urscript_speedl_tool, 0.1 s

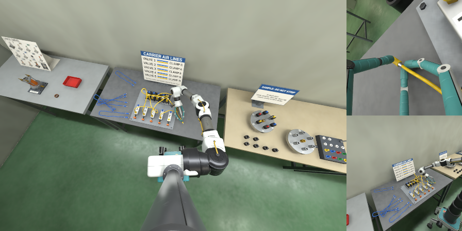R 78 1116 382, 21 62 -76, -16 79 60, 15, tips 0 -29 199, 6 3 200, -6 3 200. Base. Head -2 69. Camera 1138, 0 93 36, 100 0 0

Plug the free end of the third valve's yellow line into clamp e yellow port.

speedl(in_tool([0.009, 0.001, 0.001, 0.00, -0.10, -0.09]), a=5)
rq_move(233)
set_thumb([0.000, 0.000, 0.000])
set_index([0.000, 0.000, 0.000])
set_middle([0.000, 0.000, 0.000])
set_base([0.000, 0.000, 0.00])
set_head([0.00, 0.00])
